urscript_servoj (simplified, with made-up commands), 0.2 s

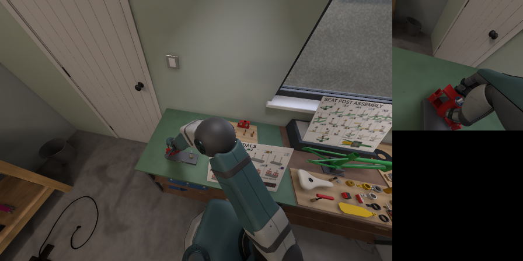R joints -61 48 103 -8 3, 335 531 100, -2 2 -100, 52 85 1, 21, tips 15 29 124, 24 64 126, 6 65 125. Torso joints 713. Base. Head 25 52. Camera 8 205 858, 56 26 -79, 42 -91 0
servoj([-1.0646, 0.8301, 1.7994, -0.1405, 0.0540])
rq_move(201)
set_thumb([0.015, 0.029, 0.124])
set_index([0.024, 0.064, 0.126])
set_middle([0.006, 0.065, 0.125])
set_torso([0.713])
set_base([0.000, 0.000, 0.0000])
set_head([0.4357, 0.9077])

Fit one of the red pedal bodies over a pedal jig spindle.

rq_move(186)
set_thumb([0.015, 0.025, 0.124])
set_index([0.024, 0.068, 0.126])
set_middle([0.006, 0.069, 0.125])
set_base([0.000, 0.000, -0.0002])
